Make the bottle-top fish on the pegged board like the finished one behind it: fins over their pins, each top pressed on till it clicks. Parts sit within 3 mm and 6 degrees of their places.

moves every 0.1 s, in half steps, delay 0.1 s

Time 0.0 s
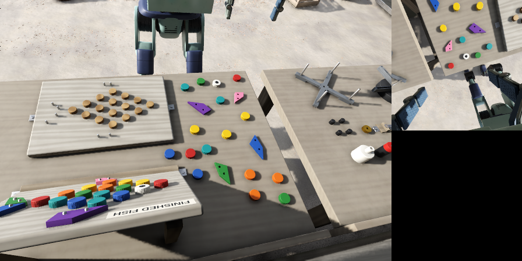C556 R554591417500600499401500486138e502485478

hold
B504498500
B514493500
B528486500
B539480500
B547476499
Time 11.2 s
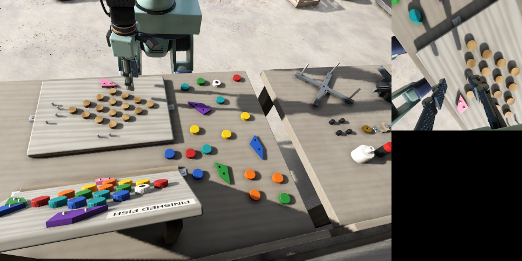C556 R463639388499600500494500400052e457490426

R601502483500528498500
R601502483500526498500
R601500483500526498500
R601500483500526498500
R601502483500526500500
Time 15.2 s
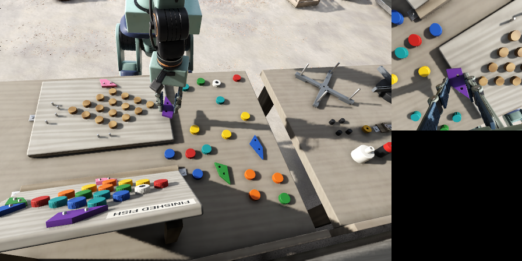C556 R493639360500600501401500513035e481496408

R413502453500568502500
R411502455500568502500
R411500453498566502500
R411502453500568502500
R415504453500568500500
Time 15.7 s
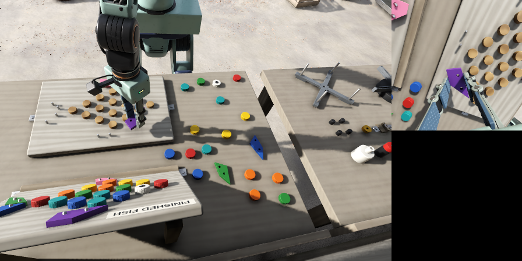C556 R469639348500600500428500570035e474500403

R419508456500568500500
R431510465500560502500
R446514471500550502500
R467512481498534502500
R485506491
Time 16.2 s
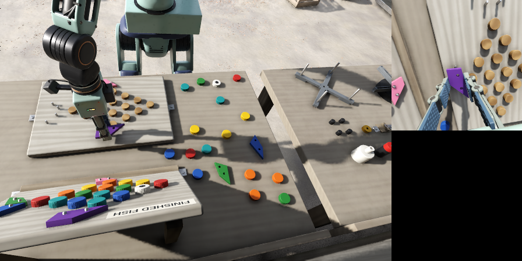C556 R450642338501600501476499597035e470508394

R498500500500502502500
hold
R500500500500500500500
R496502499
R492504499
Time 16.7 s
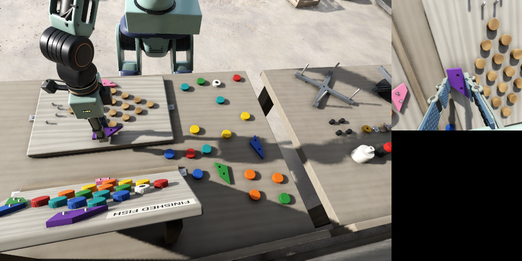C556 R449642337500600500480500598035e470508393

R492506499
R494508499
R496508499
R496510499
R498514500
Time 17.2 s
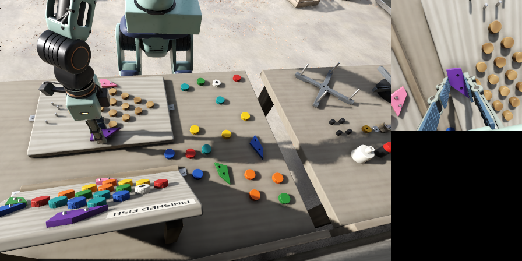C556 R447644337500600500479500598035e469510392

R500516500
R502516500
R502514500
R500510502
hold
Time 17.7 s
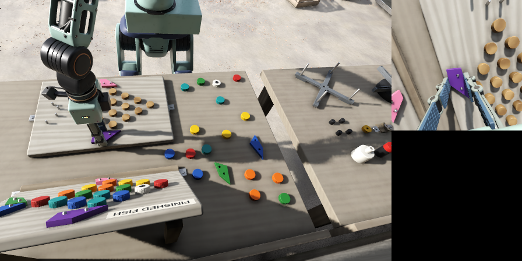C556 R447648337500600500479500598035e468512390

hold
R500506502502500500510
R500506500502500500508
hold
R500504500
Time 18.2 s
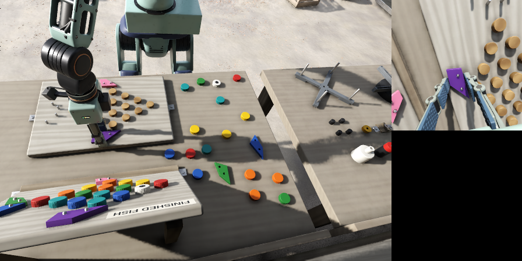C556 R447648337500600500479500598041e468512390

R502492502
R504474501
R523460496500490500507
R553458488500470500500
R581470483500454500500
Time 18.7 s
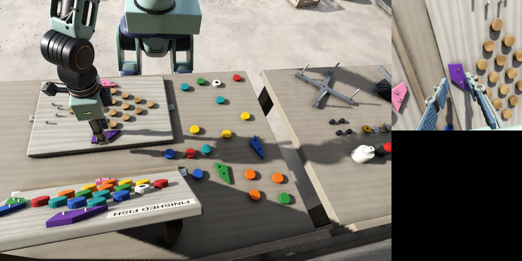C556 R451642336500600500474500596043e470509393

R598486478500450500500
R606496479500450500500
R606498477500450500500
R608500478500448498500e526510491
R606500477500450498500
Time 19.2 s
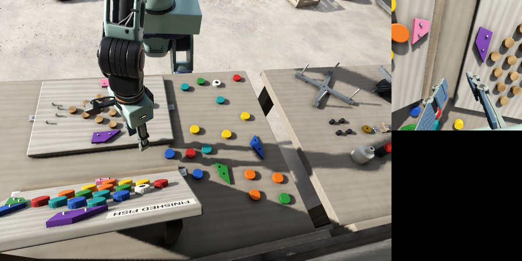C556 R478639331499600500433500574050e479508394

R606500477500450498500
R608500478500450500500
R606502479500452500500
R606500477498452498500
R604502477498450498500
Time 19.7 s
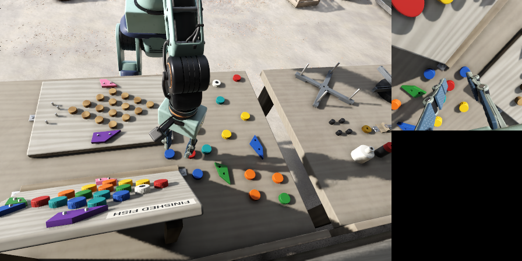C556 R507639325499600501406499535050e489513390

R606504477498450498500
R602508479500452500500
R596512479500450500500
R581520483498454498500
R559526489498464498500
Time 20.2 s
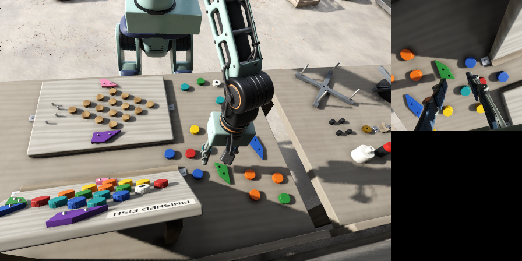C556 R535641319499600501401499488050e500523385

R534522492498476498500
R515512497
hold
R500500500500500500500
hold
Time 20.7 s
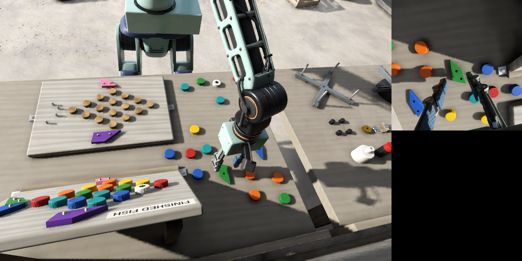C556 R541645318500600500404500474050e503529382

hold
R498518500500494500500
R496536499500488500500
R498540500500490500500
R500528500500496500460
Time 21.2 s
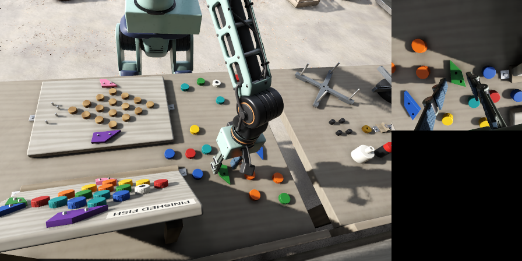C556 R541650317500600501405500468050e503532381

R500514500500498500460
R500506500498500500460
R500500500498500500462
hold
hold
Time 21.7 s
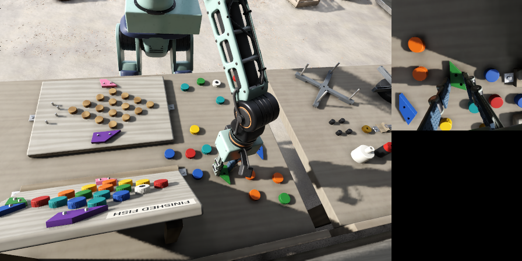C556 R541653318500600500406500467033e503534380

R500496500
R498480500
R494462501500504500500
R476448508500522500500
R457446514502542500500
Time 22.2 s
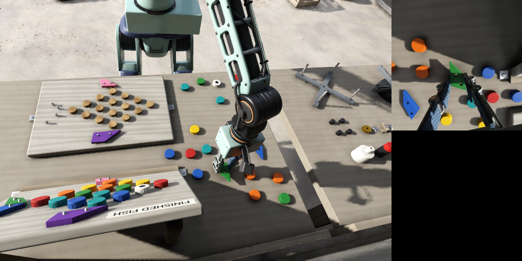C556 R540649318500600500405500468033e503531381

R431456521502552500500
R413474528502552500500
R403488530500552500500
R405496531500552500500
R407500531502552500500
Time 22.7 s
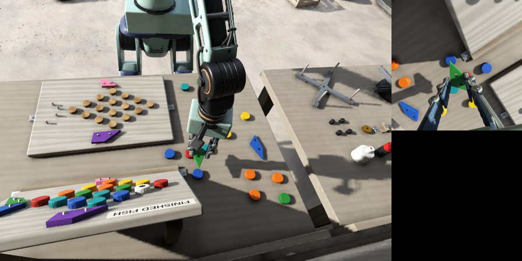C556 R521639324500600499401500513033e495516389

R403500530502552502500
R403500530502552502500
R403500530502552500500
R405500531502550500500
R405500531500550500500e462482515
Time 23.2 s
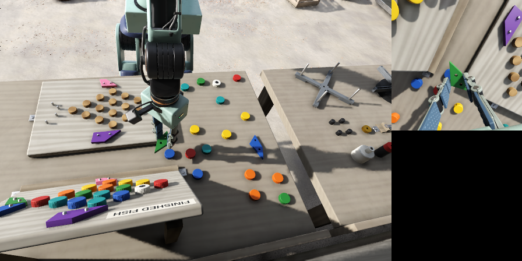C556 R495639332500600500419500559033e486508394

R402500532500552502500e464484516
R403500530502552502500
R405500531502552500500
R403500530502552500500
R405500531500550502500
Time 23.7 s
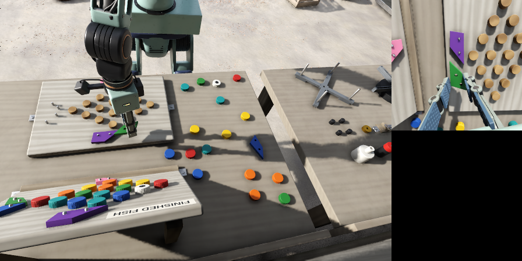C556 R468639341500600500457500590033e476504398

R403500530500552502500
R403500530502552502500
R403500530502552500500
R405500531500552500500
R403500530500552502500
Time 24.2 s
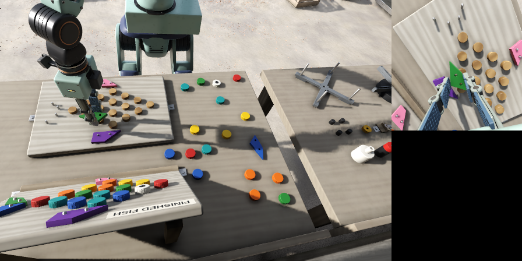C556 R442639349500600500504500600033e468503400

R405502531500552502500
R405504531502552502500
R409506530502550500500
R418508525500550500500
R433512520500542502500
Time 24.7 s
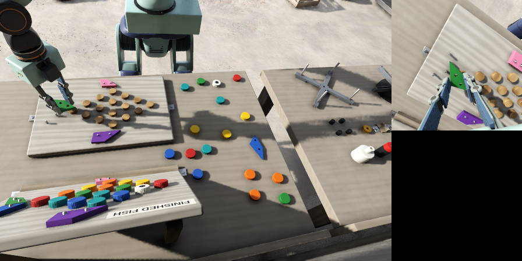C556 R413640358501600501555499583033e458506399

R452512515500532502500
R474508509500518502500
hold
hold
R502500498500500500500
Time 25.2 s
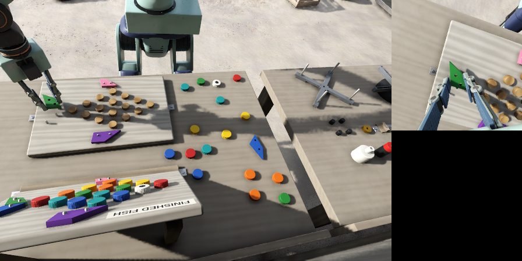C556 R404642361500600500571500570033e453509397

R500502500
R499506504
R499510508500498500500
R499514508
R497516504
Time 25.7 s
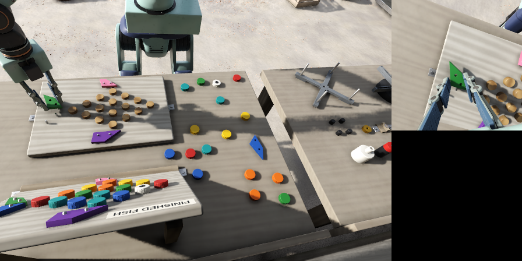C556 R404644362500600500570500571033e453509397

R498516502
R500516498
R500516498
R500512498
R500508498
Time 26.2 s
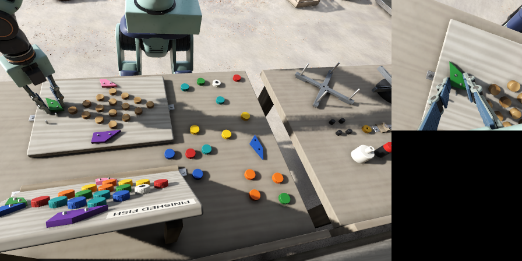C556 R404648362500600500571500571033e451512395

hold
hold
R502506498500500500510
R502506498500500500508
hold
hold
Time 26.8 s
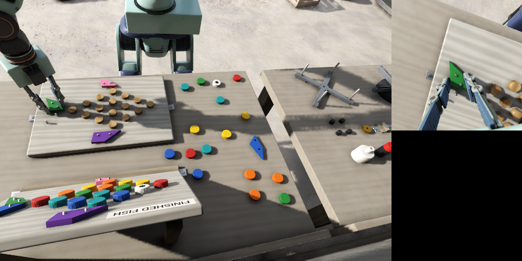C556 R404648362500600500571500571039e451512395

R502492500
R504474499
R521460498500490500506
R548460495500470500500
R575470490500456500500
